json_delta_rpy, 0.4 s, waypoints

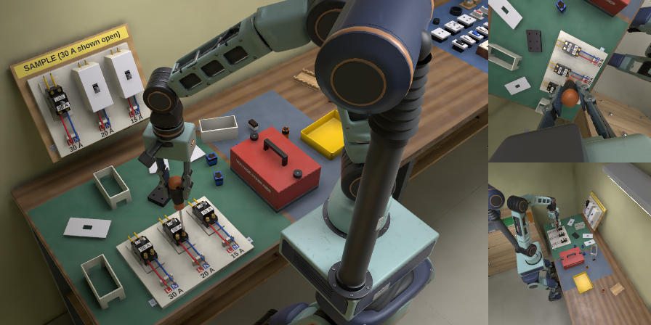R 321 283 1020, 0 -1 -100, -77 -64 0, 32. Base. Camera -399 664 1920, 55 -44 -71, -62 -79 1

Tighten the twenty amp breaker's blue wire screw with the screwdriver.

{"arm": {"position": {"x": 4.4, "y": 0.0, "z": -3.1}, "rotation": {"roll": 0.3, "pitch": 0.0, "yaw": -49.9}, "grip": 0.00}}
